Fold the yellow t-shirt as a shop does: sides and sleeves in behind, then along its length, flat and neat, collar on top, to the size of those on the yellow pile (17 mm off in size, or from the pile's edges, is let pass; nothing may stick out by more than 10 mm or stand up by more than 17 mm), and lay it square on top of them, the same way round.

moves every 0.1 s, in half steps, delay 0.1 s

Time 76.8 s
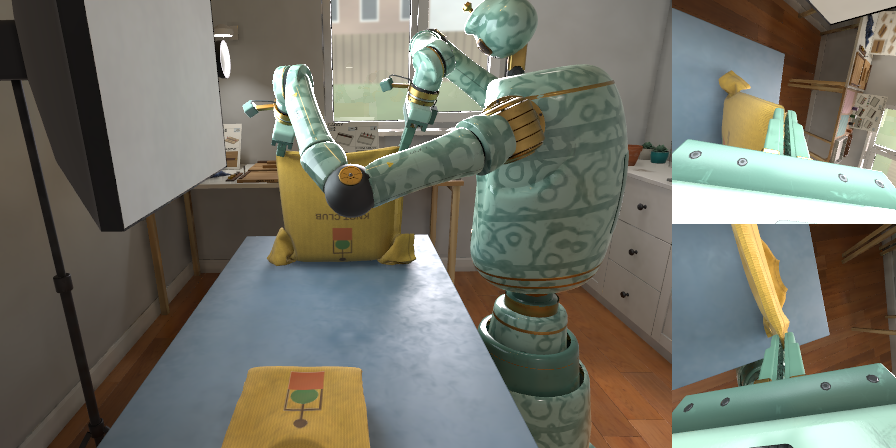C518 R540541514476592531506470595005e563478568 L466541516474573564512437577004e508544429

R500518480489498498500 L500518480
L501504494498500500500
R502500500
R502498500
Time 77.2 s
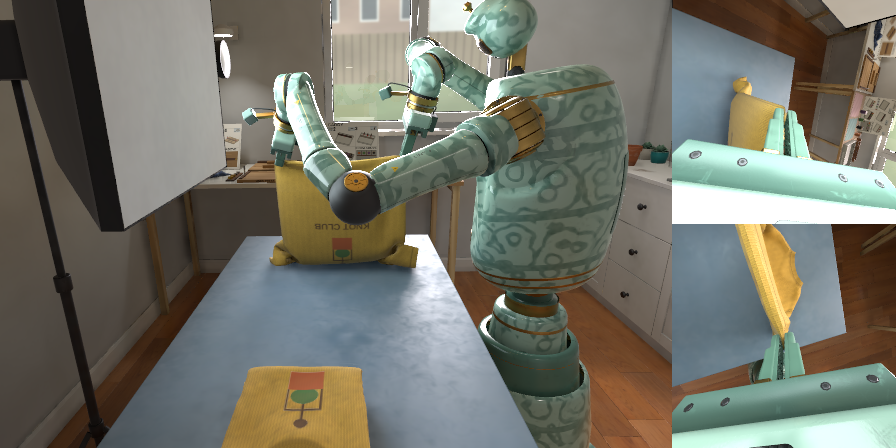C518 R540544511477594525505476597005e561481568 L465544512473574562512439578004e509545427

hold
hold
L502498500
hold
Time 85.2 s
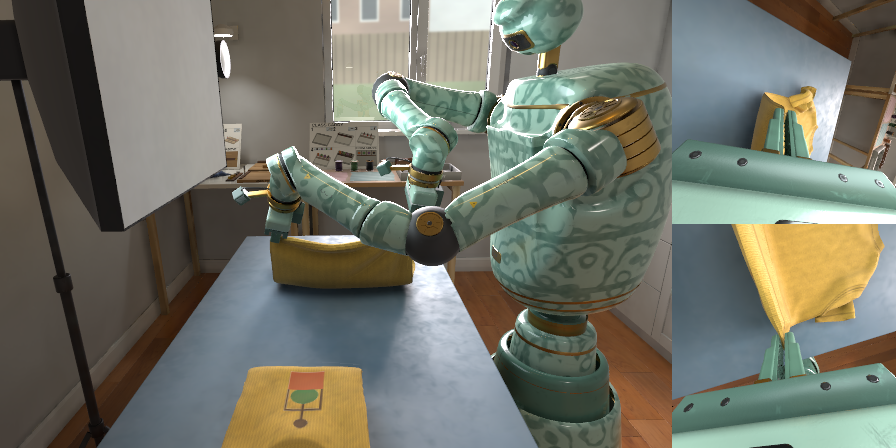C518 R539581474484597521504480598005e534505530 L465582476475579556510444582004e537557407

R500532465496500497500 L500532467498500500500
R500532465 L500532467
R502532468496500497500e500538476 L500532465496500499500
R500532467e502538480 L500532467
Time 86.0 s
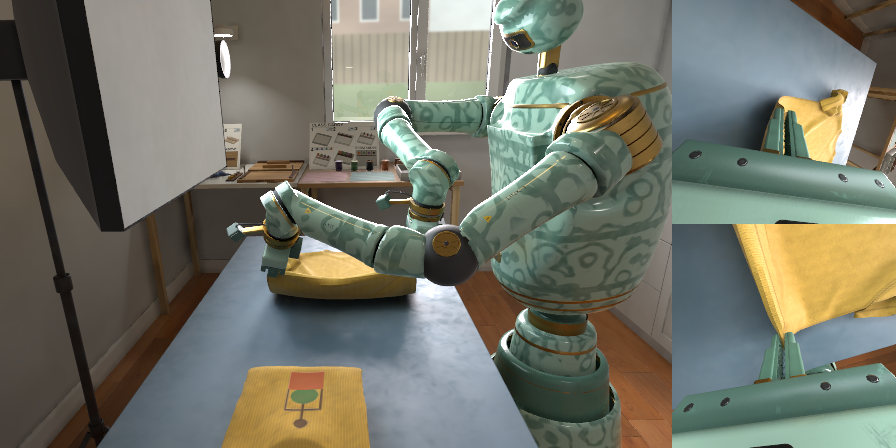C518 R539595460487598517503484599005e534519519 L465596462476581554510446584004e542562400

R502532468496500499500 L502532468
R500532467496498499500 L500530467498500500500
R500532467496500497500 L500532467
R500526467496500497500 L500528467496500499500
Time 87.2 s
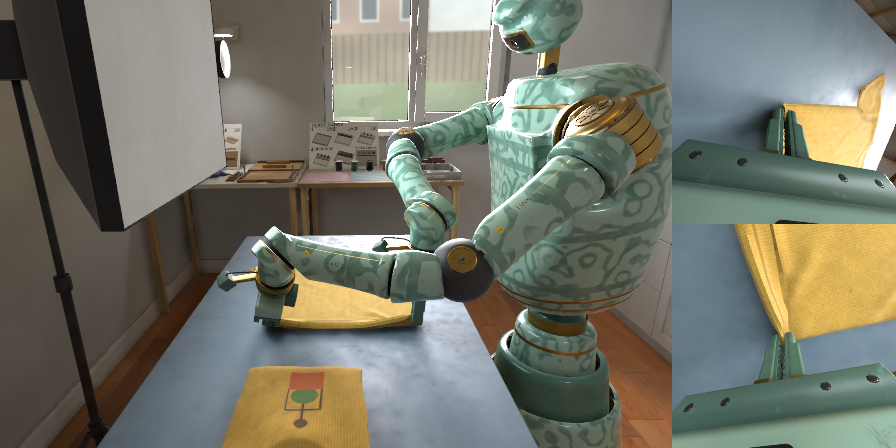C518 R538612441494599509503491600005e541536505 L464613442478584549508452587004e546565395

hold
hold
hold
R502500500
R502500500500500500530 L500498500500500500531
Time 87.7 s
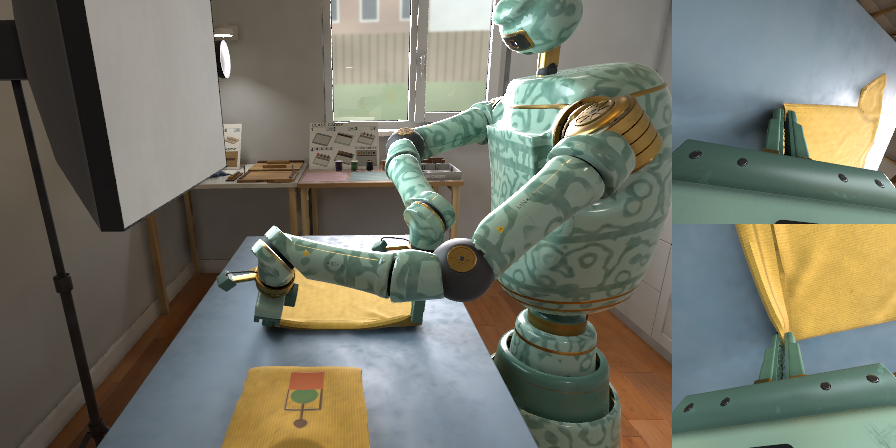C518 R538612441494599508503492600005e540536505 L465613442478585548508452587004e546565395

R502498498498500500500 L500498498498500498500
R502498498496500497500 L500498498496502497500
R500498498496500497500 L500498498496502497500
R500498498496500497500 L500496498496500499500
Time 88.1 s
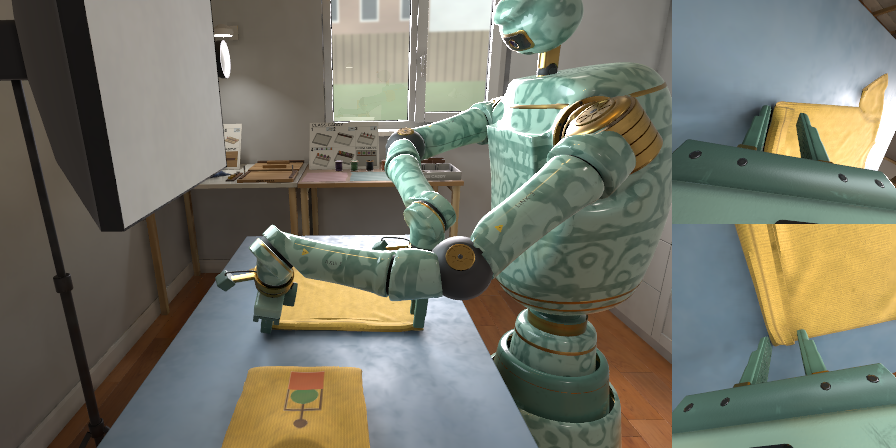C518 R539612440495600507503493600035e540536506 L464613442480586547508454588035e545564396

R500498498496500497500 L500496498496500499500
R502498498496500497500 L502496498494500497500
R502498498494500497500 L502496498
R502498490488500498500 L501498492493500497500
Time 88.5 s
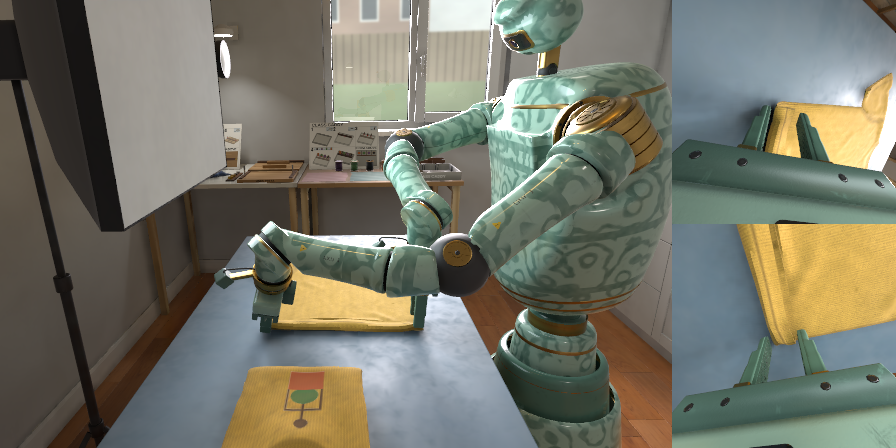C518 R539611440497600504503496600035e540537508 L464612442481588544507456590035e544563396

R500496478480500498500 L500498480487500493500
R499496471472500499500 L499496471483500493500
R500498469470500498500 L500496467481500492500
R502496470470498498500 L500496467479500492500
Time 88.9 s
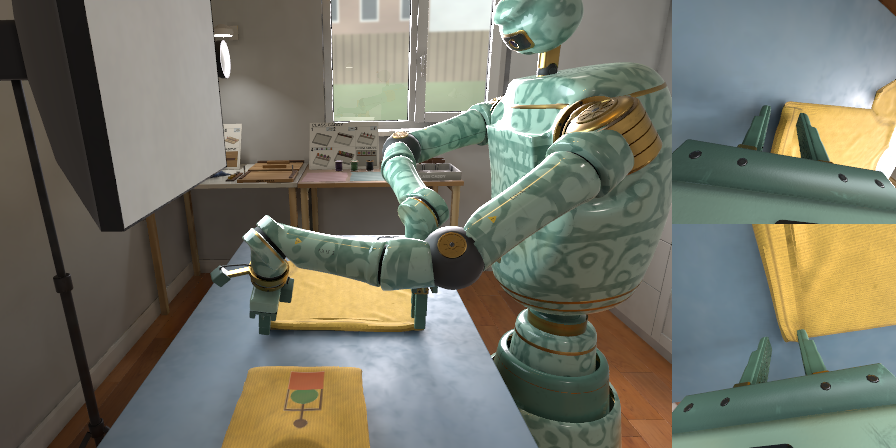C518 R538611436498600491503509600035e539539511 L464612438484591537505463593035e542561396

R502496468468498498500 L500496467481500492500
R499484482475500501500 L506482471485498493500
R500462500 L511460472487490495500
R499444514497502506500 L516442470490486498500
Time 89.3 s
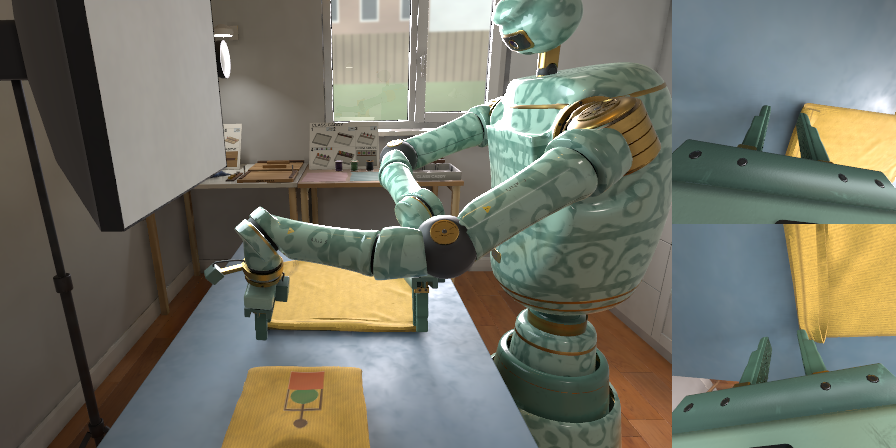C518 R538609430499595469502531595035e537543519 L465609430490597523502477597035e540556395

R498442520 L520440471492484499500
R498442520501500504500 L519440473493484497500
R498442520501500504500 L517440475491484496500
R501454514501500504500 L514450478493488497500
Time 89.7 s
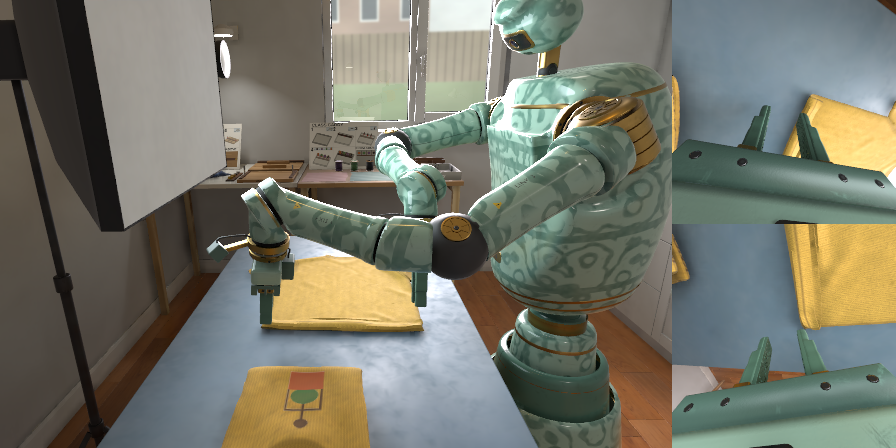C518 R538598434495595469502531595035e535536522 L468598425488598517492482598035e541554389

R500478508
L502494498500498500500
hold
hold
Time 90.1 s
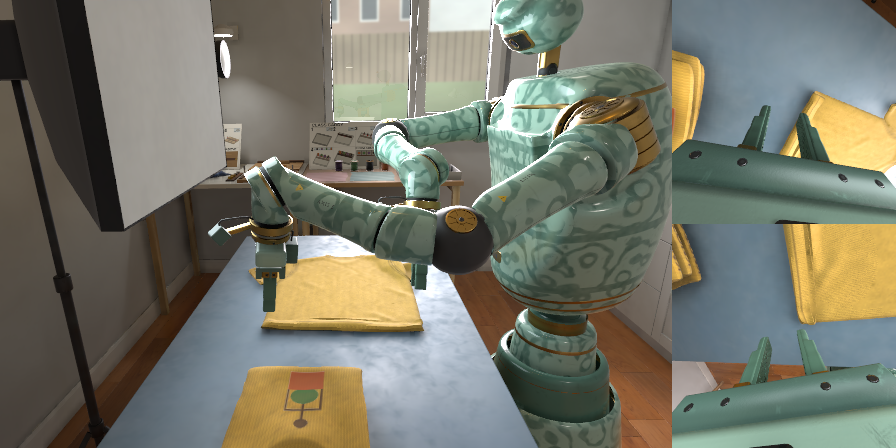C518 R538592436494595470501531595035e533532524 L469592422488598513486486598035e541551386

L502498502
R501498504 L501498506 B500502500
R500500510 L500498510 B500505500
R501500514 L501498514 B500507500
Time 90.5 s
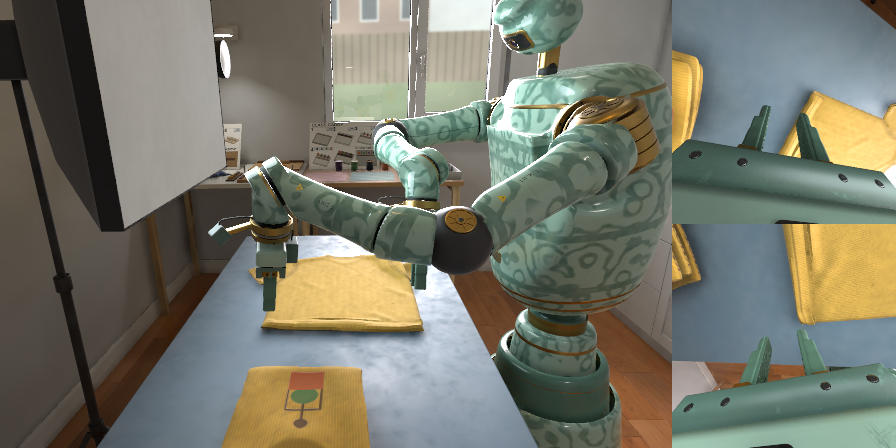C518 R538592436494595470501531595035e533531524 L469592422488598513486486598035e541551386

R501500518 L503500519 B500509500
R500498522 L501500525 B500511500
R501498527 L501500527 B500513500
R501500529 L501498527 B500514501
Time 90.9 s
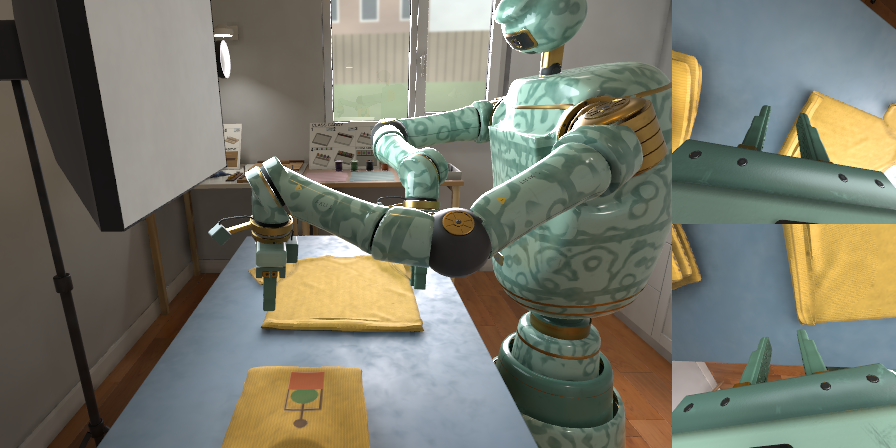C518 R538592436494595470501531595035e532531524 L469592423488598513486486598035e540551384

R503500529 L501498529 B499515501
R502500531 L500498533 B499516500
R502498531 L502498533 B500516500
R500498531 L500498533 B500515500
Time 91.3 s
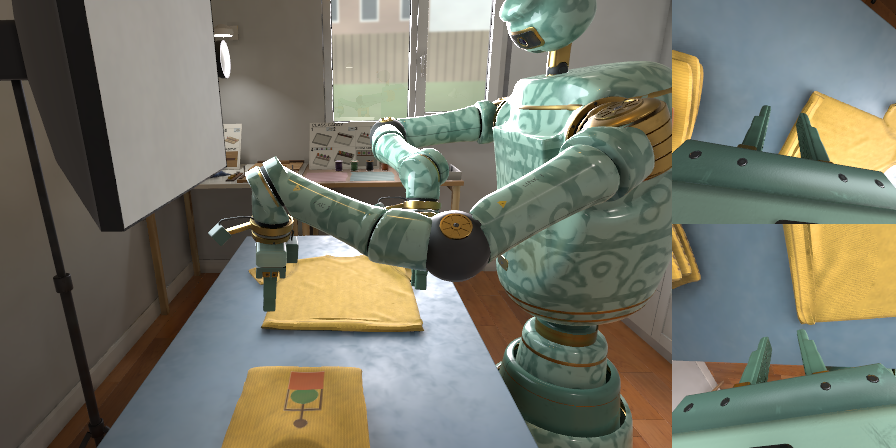C518 R538592436494595470501531595035e532531524 L470592422488598513486485598035e538551381

R500500533 L500500531500502500500 B500515500
R501500529 L502498531 B500514500
R501498525 L501498525 B500513501
R500500522500502500500e502506523 L500500522 B500511501
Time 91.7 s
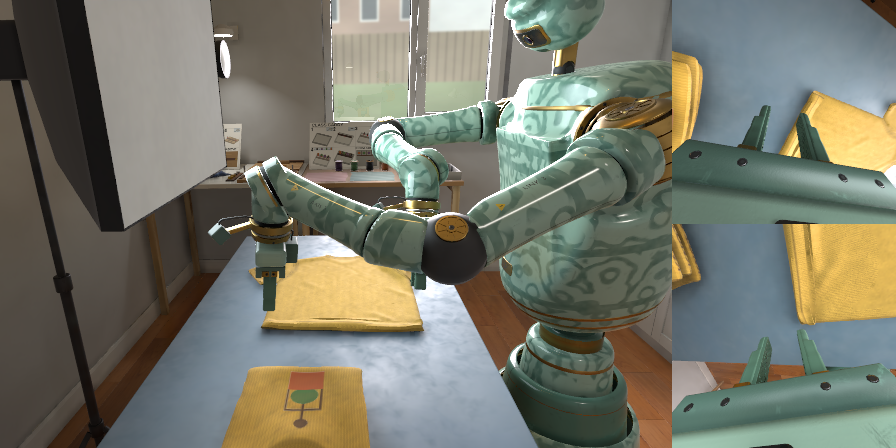C518 R538592436494595469501531595035e532530524 L470592422488598513486486598035e537551379

R501500518 L501500518 B500509500
R501500515 L501498515 B500507500
R502498511 L502498511 B500505500
hold
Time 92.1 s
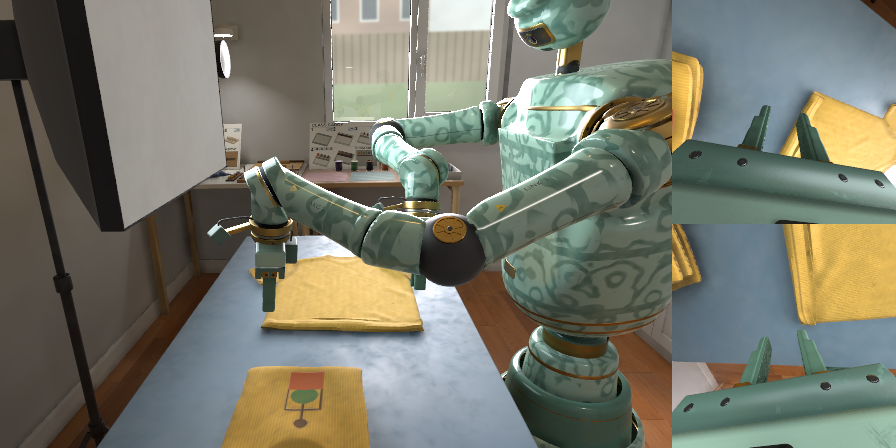C518 R538592436493595469502531595035e532531524 L469592422488598513486485598035e536551377

hold
hold
R499504504502486502535 L502502509500488498535
R497508507506472503500 L505506517499474496500
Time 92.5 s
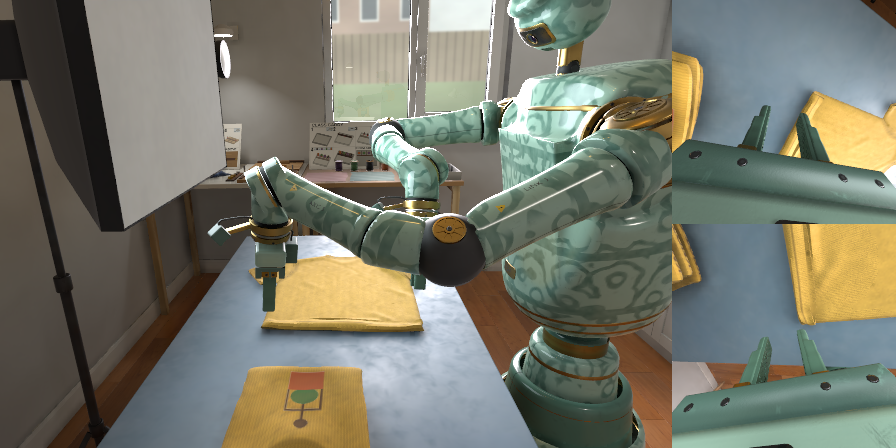C518 R538592436494595470498530595040e532531524 L470592423488598513483485597050e536551378

R494508511507466503500 L504508521499468496500
R494508511507464505500 L504508521499468496500
R494510509507464505500 L506508522499470496500
R494510509507464503500 L506510522499468496500
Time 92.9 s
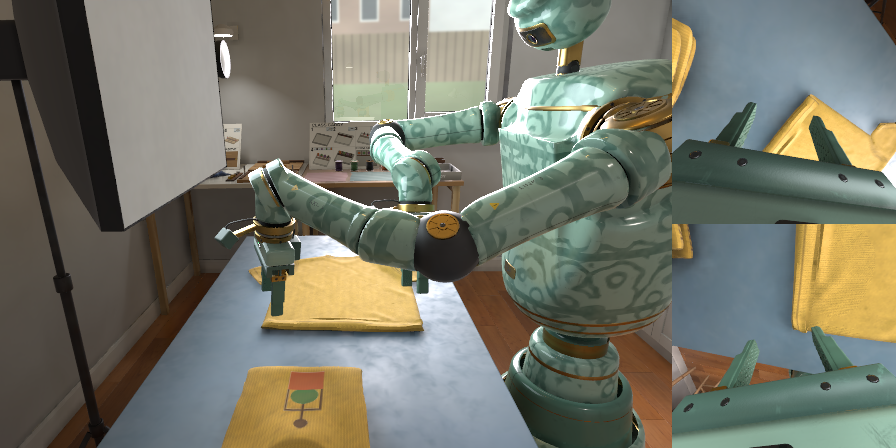C518 R536594438498596474472525593070e532532524 L471594427489599509460487591070e535551382

R494508509507466503500 L504508521501468496500
R494508509507466505500 L506508522501468496500
R494508511505466505500 L506508522499470496500
R494510511506466503500 L506508522499470496500
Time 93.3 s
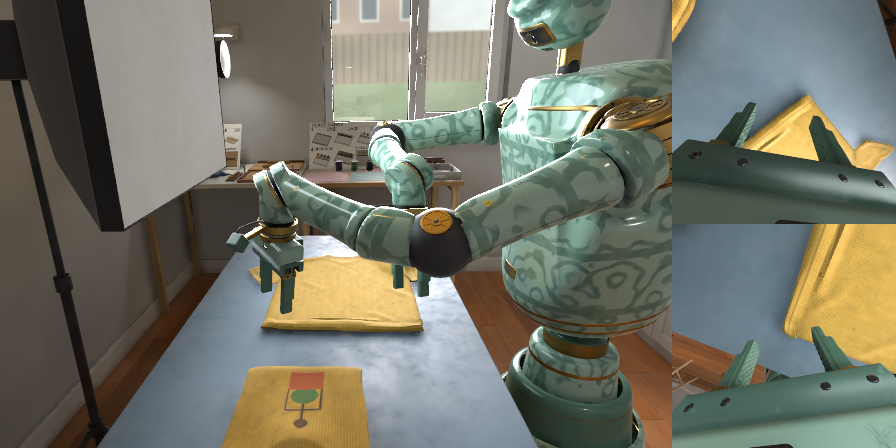C518 R535596440502598478449519584070e532533524 L471596432490599507440489579070e535551386

R494510511507466505500 L506508522499470496500
R494508509507466505500 L504508519499470496500
R494508509507464505500 L506508522499468496500
R494508511507466503500 L506508522499468496500
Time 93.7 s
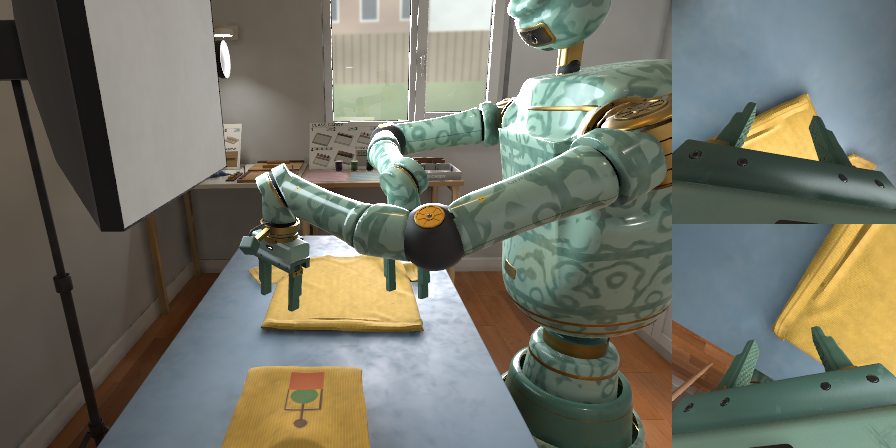C518 R533598442503599484428513568070e532534523 L472598436492600504423492563070e534550391

R494510511507466503500 L506508522499470496500
R492508509507466505500 L506508522501470496500
R492508509507466505500 L506508522501470496500
R494508511507466503500 L506508522499468496500
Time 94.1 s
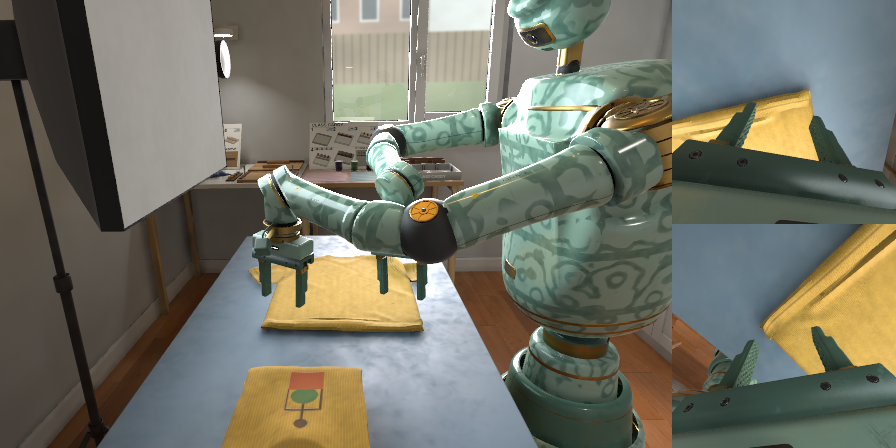C518 R531600444503599490413508548070e532535521 L473600441495600502410494544070e533550395

R494510511507464503500 L506508523499468496500
R492510511505464505500 L506508522498470498500
R492508511505466505500e502514498 L506508522498470498500
R492508511507466505500 L506508522499468496500
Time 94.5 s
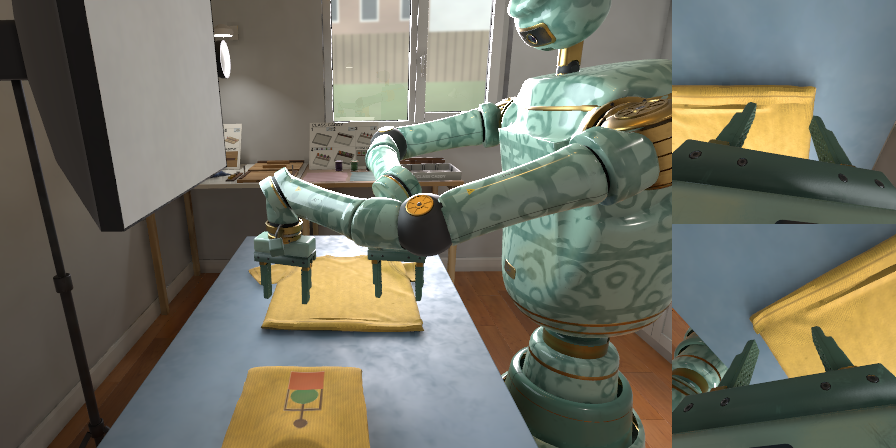C518 R530603447502600495403503524070e532537521 L475603446497600500403497522070e533549401

R492508511507466505500 L506508522501468496500
R492510509507468503500 L506508522501472496500
R497514507504480503500 L503516515498484498500
R500520508 L502522511
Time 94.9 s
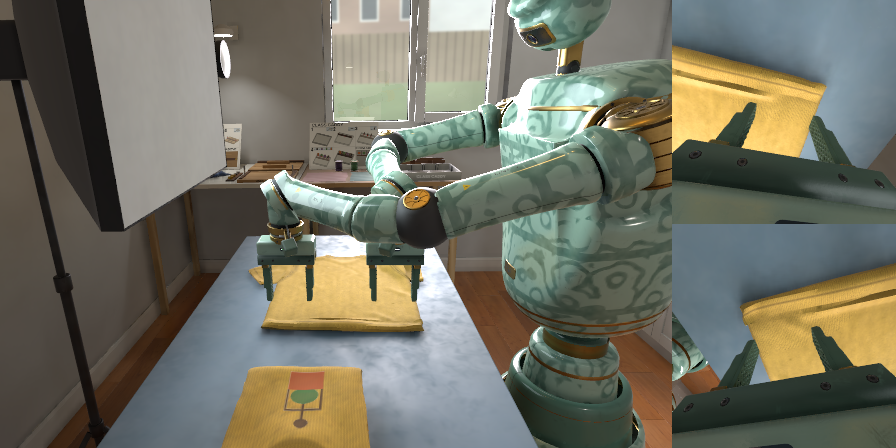C518 R528605449500600500400500502070e533539520 L475605450500600500400500503070e533548407

R502526509 L502526509500500500500
R500526508 L500526508
R500524508 L501526506
R502522509 L501524506
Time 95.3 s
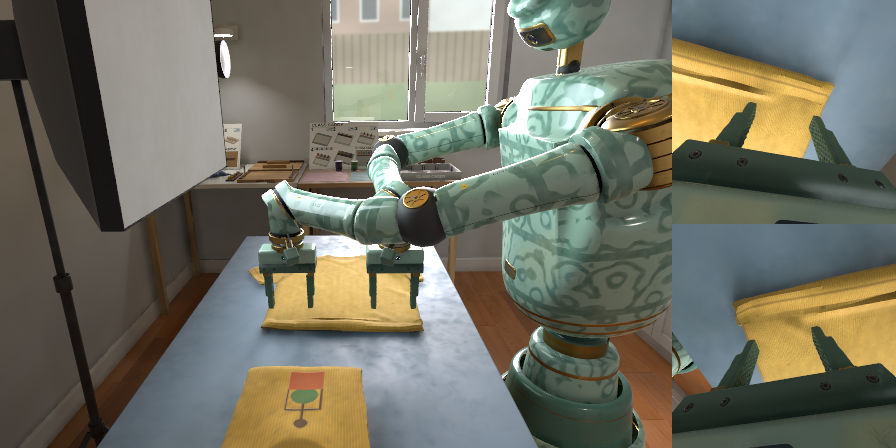C518 R528610450500600500400500502070e533542521 L475610451500600500400500503070e534549410

R501514504 L501514504
hold
L502500500
hold
hold
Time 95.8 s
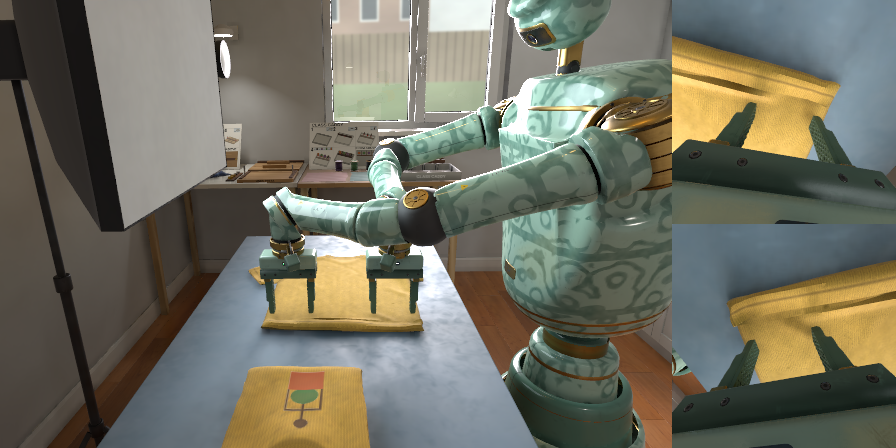C518 R528613451500600500400500502070e534544522 L476613452500600500400500503070e535550412

R502502500 L500502500
R500506500 L500506500
R500508500 L502508500
R500506500 L502506500
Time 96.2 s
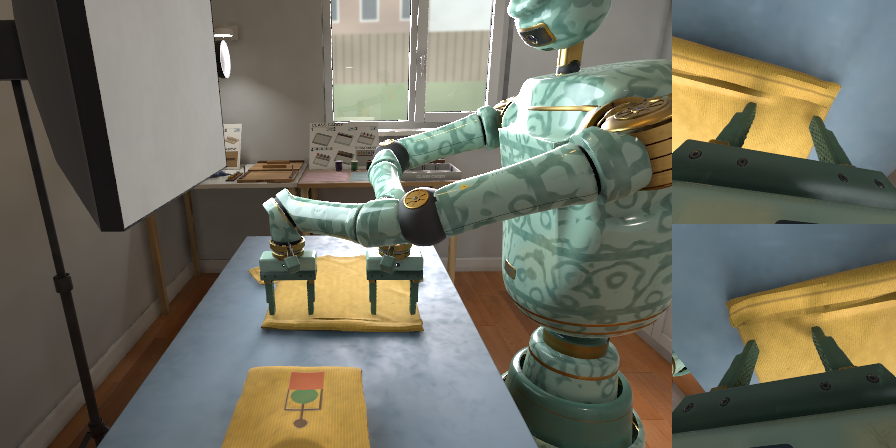C518 R528614451500600500400500502070e534544522 L475614452500600500400500503070e535550412

R502506500 L500506500
R502506500 L500506500
R502508500 L500508500
R502506500 L502508500
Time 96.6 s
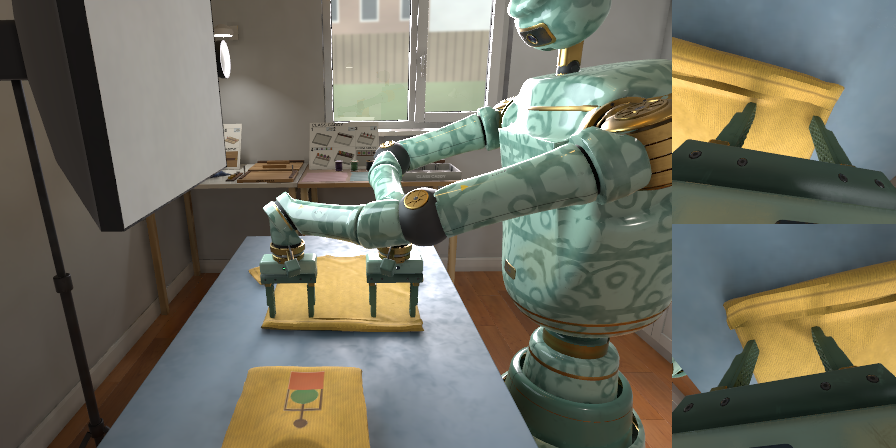C518 R528615451500600500400500502070e535545522 L475616452500600500400500503070e535550413

R502504500
hold
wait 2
R500498500 L500498500
R500496498 L500496498
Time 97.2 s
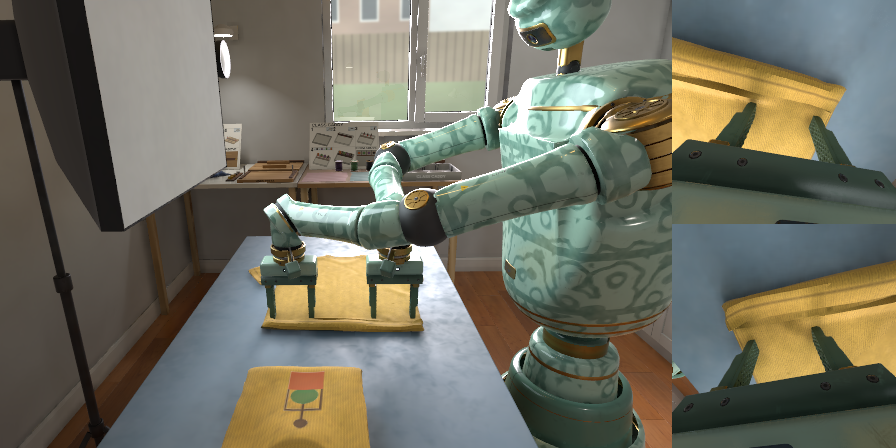C518 R528615451500600500400500502070e535546522 L475616452500600500400500503070e535551413

R501498492 L501498492
R501498484 L501498484
R501498482 L499498482
R499498482 L500498480
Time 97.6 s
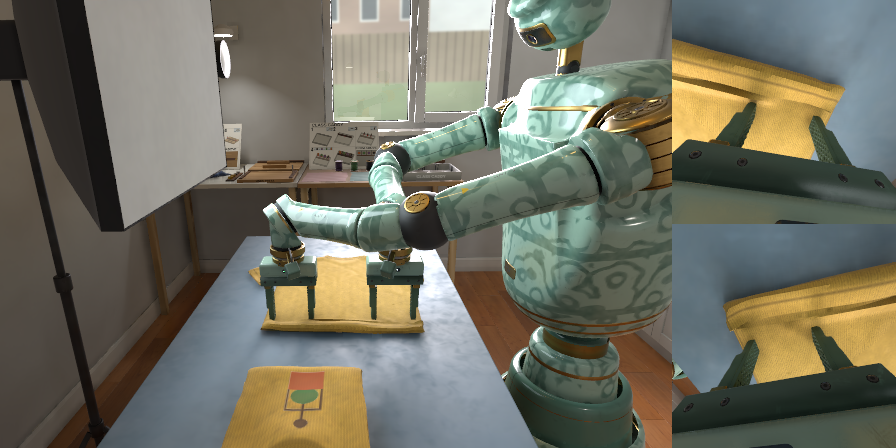C518 R528615448500600500400500502070e535545519 L475616450500600500400500503070e535552410

R499498482 L502500480
R500500480 L501500482
R502500480 L501500482
R501500482 L501498482
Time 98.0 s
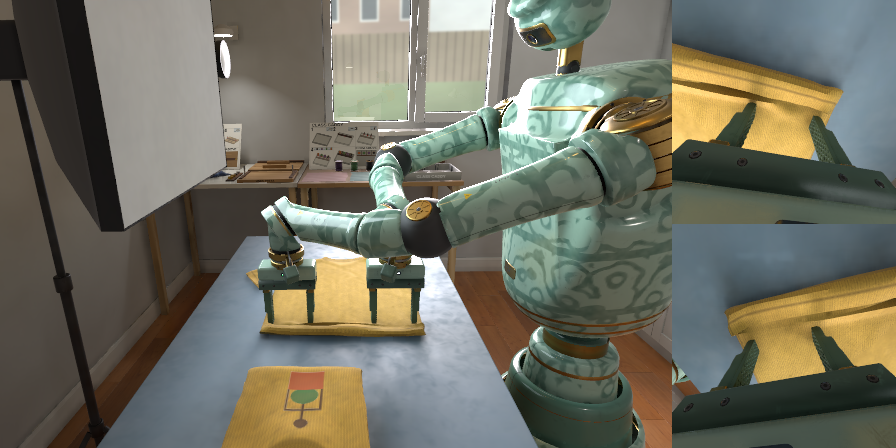C518 R528615444500600500400500502070e535546515 L475616446500600500400500503070e535553406

R501498482 L500498480
R502498480 L499498482
R499498482 L501500482
R499500482 L501500482
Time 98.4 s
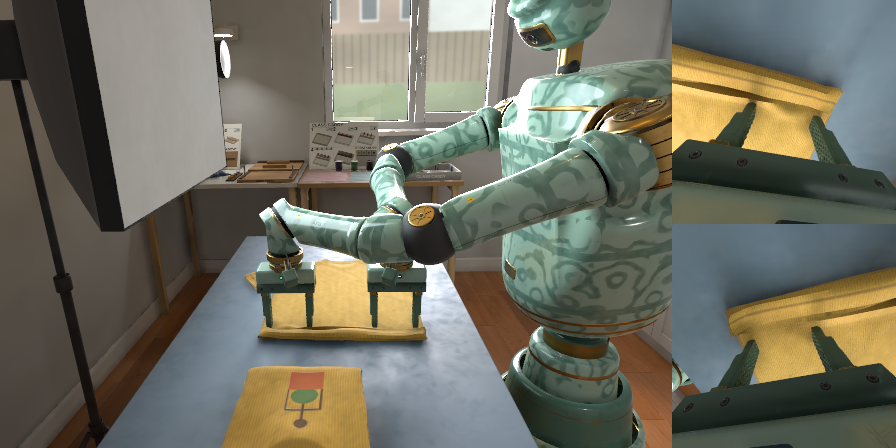C518 R528615441500600500400500502070e535546512 L475616442500600500400500503070e535554403

R499500482 L502498480
R501500482 L499498482
R502498488 L500500488
R501498496
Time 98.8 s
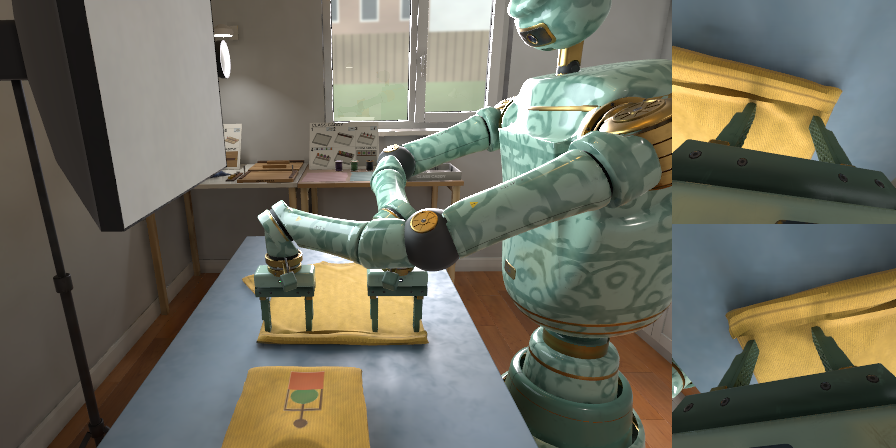C518 R528615437500600500400500502070e535546508 L475616438500600500400500503070e535555399

hold
hold
hold
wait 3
R497482506
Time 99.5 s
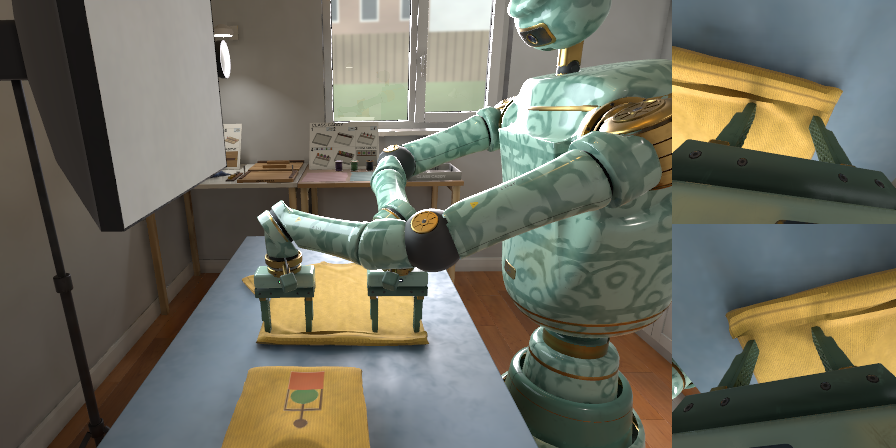C518 R528615437500600500400500502070e535546508 L475616438500600500400500503070e536555399

R489466516
R478472543
R467486567
R465494579
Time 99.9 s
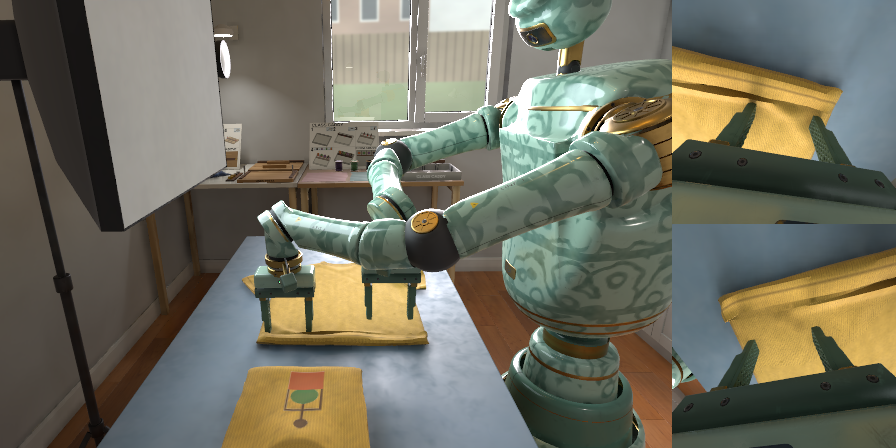C518 R523610445500600500400500502070e534542516 L475616438500600500400500503070e536555399

R462494580
R462494582502500498500
R464496581
R462496580
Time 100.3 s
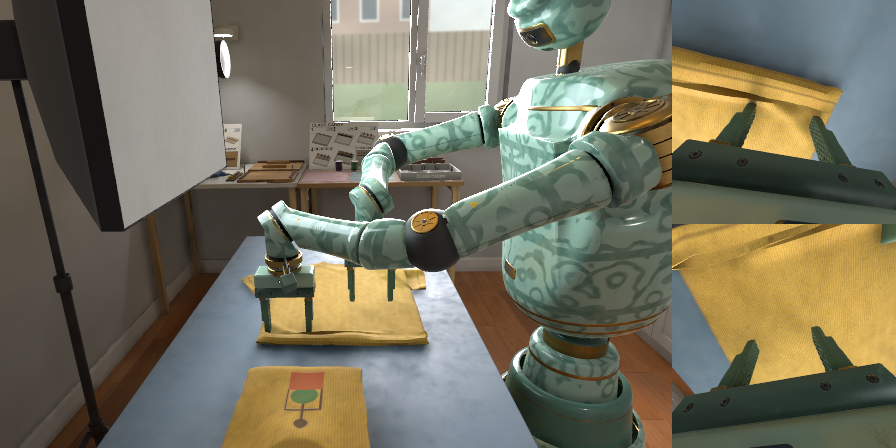C518 R516609460500600500400500502070e534541527 L475616438500600500400500503070e536555399

R462496580
R465494579
R467496575
R475506558
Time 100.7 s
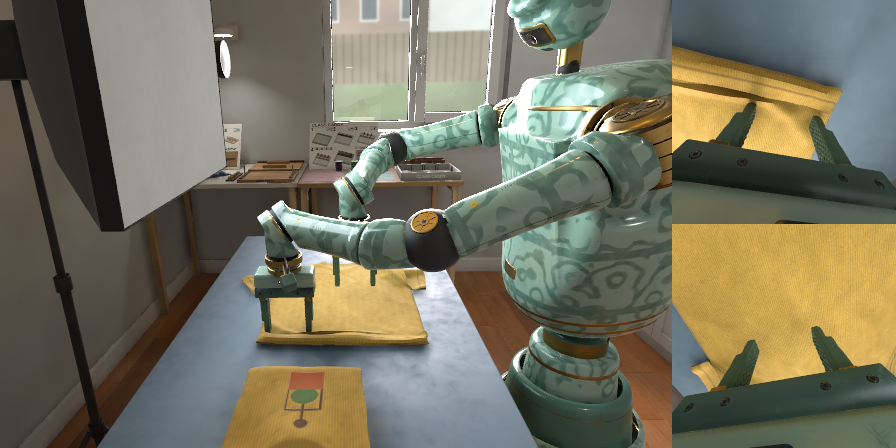C518 R507608479500600500400500502070e538540544 L475616438500600500400500503070e536555399

R485518536
R487522524
R490520520
R495518513
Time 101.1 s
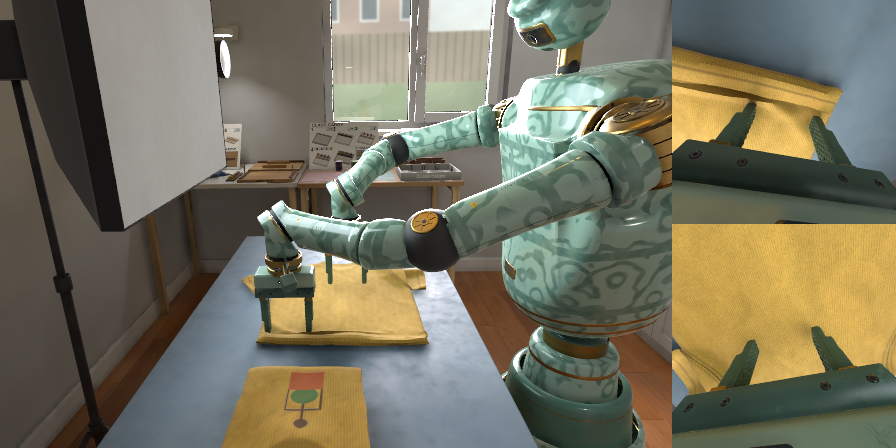C518 R504612486501600500400501502070e539542547 L475616438500600500400500503070e536555399

R499512506
R500510500
R502510498
R502510498
